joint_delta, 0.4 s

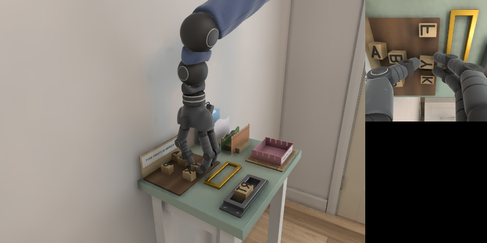R joints 119 18 -124 114 -58 16 -3, 673 -21 31, 0 0 -100, -100 -8 0, 25, tips 0 -24 176, 15 23 178, -15 24 178. Torso joints 572. Camera 215 443 409, 69 -63 -36, -69 -72 -5

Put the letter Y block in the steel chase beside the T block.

R515501500502500514501484t500507497i500495498m500495498
